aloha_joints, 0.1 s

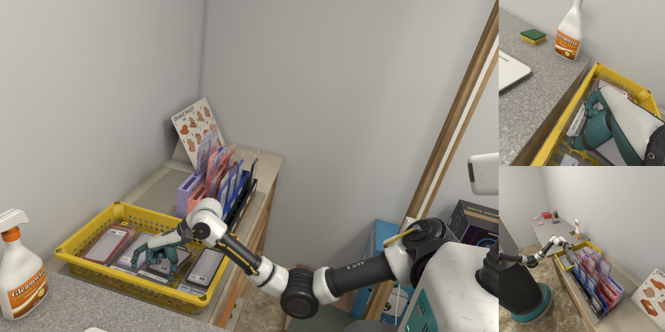R joints 42 4 84 16 -84 8, 644 -202 948, 4 27 -96, 100 0 4, 58, tips 15 5 125, 21 42 63, 4 115 124, -10 38 59, -21 38 54. Torso joints 341. Base. Camera 368 437 1650, 9 -89 -45, -98 -17 13
[0.736, 0.062, 1.465, 0.275, -1.462, 0.137, 0.61, 0.015, 0.005, 0.125, 0.021, 0.042, 0.063, 0.004, 0.115, 0.124, -0.010, 0.038, 0.059, -0.021, 0.038, 0.054, 0.341, 0.000, 0.000, 0.000]

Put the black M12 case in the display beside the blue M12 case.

[0.742, 0.023, 1.457, 0.185, -1.475, 0.107, 0.61, 0.015, 0.005, 0.124, 0.021, 0.042, 0.064, 0.004, 0.115, 0.124, -0.010, 0.038, 0.059, -0.021, 0.037, 0.054, 0.341, 0.000, 0.000, 0.000]
